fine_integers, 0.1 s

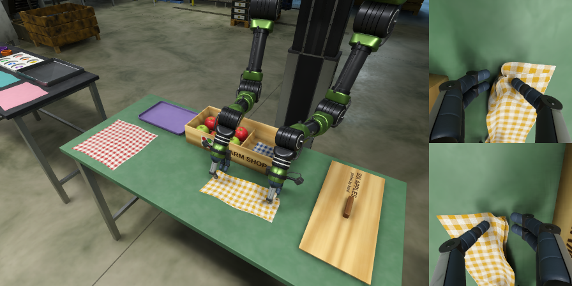R 642 -117 24, -2 0 -100, -100 3 2, 36, tips 0 -28 146, 12 25 147, -12 26 147. L 644 115 25, -2 0 -100, 100 5 -2, 37, tips 0 27 145, 12 -26 146, -12 -26 146. Base. Camera 1264 244 772, -65 -41 -64, -53 85 0
64229,-11666,2359,21747,-22509,-196,3615,0,-2772,14569,1152,2521,14659,-1151,2585,14675,64410,11548,2486,-21602,-22660,214,3654,0,2745,14514,1152,-2613,14630,-1152,-2626,14624,0,0,0

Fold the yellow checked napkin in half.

63623,-11708,2379,21744,-22500,-206,4415,0,-3153,14603,1152,3014,14646,-1151,3047,14636,63801,11604,2507,-21601,-22656,220,4435,0,3113,14515,1152,-3010,14626,-1151,-3009,14623,0,3,3
